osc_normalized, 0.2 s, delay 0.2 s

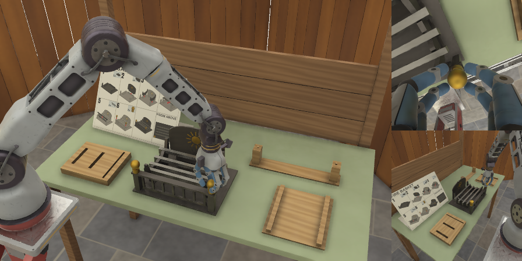R 561 -465 135, 0 0 -100, -41 -91 0, 24, tips 18 -20 146, 18 20 147, -18 20 146, -18 -20 146. Base. Camera -332 -814 1057, 74 33 -59, 38 -92 -4

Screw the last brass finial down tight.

[0.001, 0.001, -0.002, -0.005, 0.004, 0.701, 0.62, 0.000, 0.000, 0.000, 0.000, 0.000, 0.000, 0.000, 0.000, 0.000, 0.000, 0.000, 0.000, 0.000, 0.000, 0.000]
